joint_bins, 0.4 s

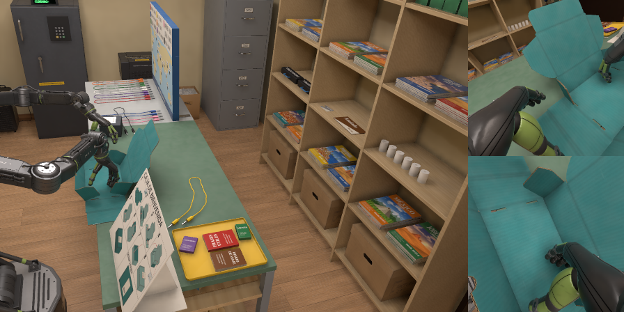R joints 75 21 -81 78 71 -82 28, 506 -66 889, -41 -22 -88, 78 42 -47, 81, tips 15 0 125, 21 96 125, 4 95 125, -12 95 122, -27 95 107. L joints 57 54 -56 92 83 -55 18, 542 211 939, -12 -37 -92, -95 32 0, 96, tips 15 12 123, 21 -106 124, 4 -106 125, -12 -107 121, -28 -103 103. Torso joints 430. Base. Camera 480 -1515 1899, 35 78 -52, 93 -36 7

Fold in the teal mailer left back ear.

128 128 128 128 128 128 128 254 128 128 128 127 127 128 128 127 128 128 128 128 128 128 128 115 113 148 80 187 128 85 255 128 128 128 128 128 128 128 128 128 128 128 128 128 128 128 128 128 128 128
